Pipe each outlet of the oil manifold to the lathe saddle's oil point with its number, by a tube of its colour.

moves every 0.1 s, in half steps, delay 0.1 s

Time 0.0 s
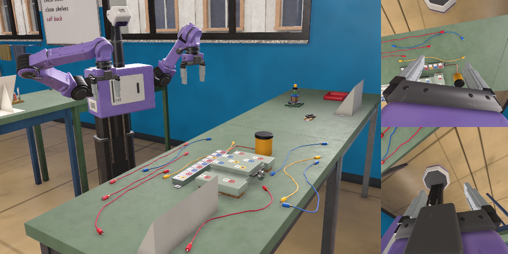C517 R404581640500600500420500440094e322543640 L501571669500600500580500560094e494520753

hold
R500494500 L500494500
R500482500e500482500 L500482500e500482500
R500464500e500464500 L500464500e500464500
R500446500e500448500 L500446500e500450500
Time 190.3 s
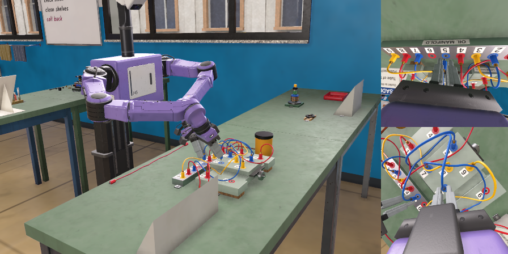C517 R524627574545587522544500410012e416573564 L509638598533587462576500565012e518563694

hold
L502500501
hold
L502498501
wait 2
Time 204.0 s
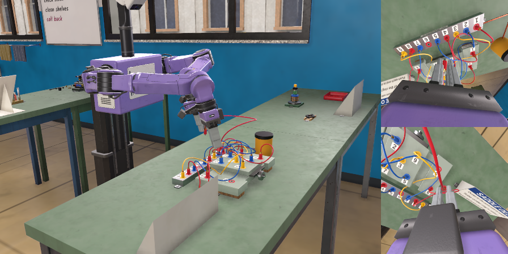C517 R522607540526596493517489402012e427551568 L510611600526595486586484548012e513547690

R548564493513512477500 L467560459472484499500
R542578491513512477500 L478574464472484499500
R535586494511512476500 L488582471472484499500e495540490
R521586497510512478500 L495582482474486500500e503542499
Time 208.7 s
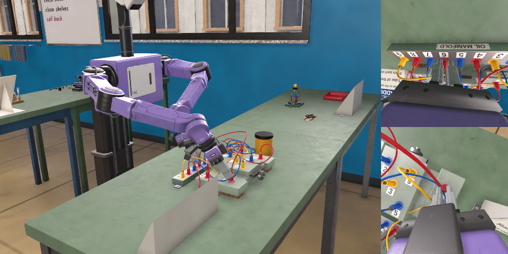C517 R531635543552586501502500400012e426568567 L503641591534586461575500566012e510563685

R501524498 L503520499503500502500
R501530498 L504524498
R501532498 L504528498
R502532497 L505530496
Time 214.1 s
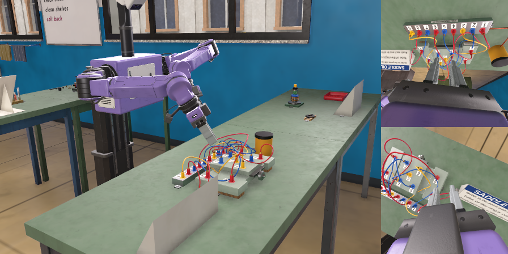C517 R517598533550586501502500400027e410554562 L505598607533587462575500566027e520537704

done
